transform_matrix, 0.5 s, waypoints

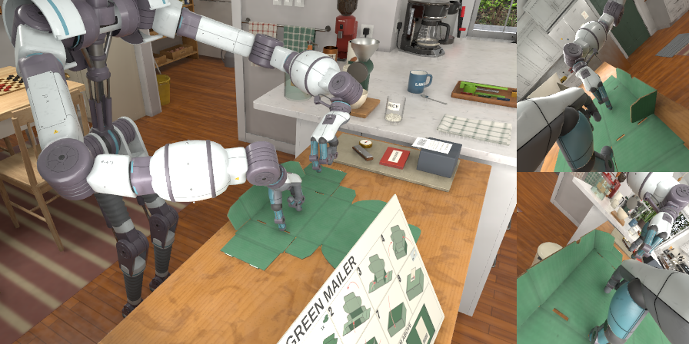R 760 -96 22, 19 -1 -98, 5 100 0, 52, tips 20 8 153, 20 106 154, 8 54 91. L 788 95 89, 15 -16 -98, 9 99 -15, 36, tips 23 -19 141, 23 -97 143, 9 -54 93. Base. Camera 1133 -930 725, -42 74 -52, 87 48 -2
right matrix: -0.980 0.052 0.191 0.760 0.052 0.999 -0.008 -0.096 -0.191 0.002 -0.982 0.022; gripper: 0.052; thumb: 0.020 0.008 0.153; index: 0.020 0.106 0.154; middle: 0.008 0.054 0.091
left matrix: -0.984 0.090 0.154 0.788 0.065 0.985 -0.159 0.095 -0.166 -0.146 -0.975 0.089; gripper: 0.036; thumb: 0.023 -0.019 0.141; index: 0.023 -0.097 0.143; middle: 0.009 -0.054 0.093
base: 0.000 0.000 0.000

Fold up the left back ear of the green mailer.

right matrix: -0.982 0.045 0.182 0.761 0.046 0.999 -0.002 -0.097 -0.182 0.006 -0.983 0.006; gripper: 0.049; thumb: 0.022 0.010 0.153; index: 0.021 0.106 0.154; middle: 0.008 0.054 0.092
left matrix: -0.984 0.078 0.161 0.852 0.061 0.992 -0.112 0.113 -0.168 -0.100 -0.981 0.024; thumb: 0.023 -0.020 0.141; index: 0.023 -0.098 0.143
